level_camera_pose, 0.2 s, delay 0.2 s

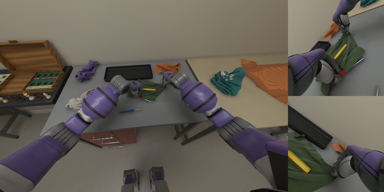R 143 505 462, -1 98 18, -8 -18 98, 0, tips 14 39 125, 22 49 125, 4 50 125, -13 47 122. L -43 520 374, 0 100 0, -47 0 -88, 6, tips 15 -36 125, 24 -57 125, 7 -57 125, -10 -40 66. Base. Head -5 55. Camera 1342, 0 82 58, 100 0 0
R536626365499598518492482598000t500500500i500500500m500500500r500500500 L489630343500600500453500412006t500500500i500500500m500500500r500500500 B500500500 E500500

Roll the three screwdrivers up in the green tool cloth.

R543625361499599515492485598000t504532485i497482492m500492496 L489630343500600500453500412003t500498499i500501500
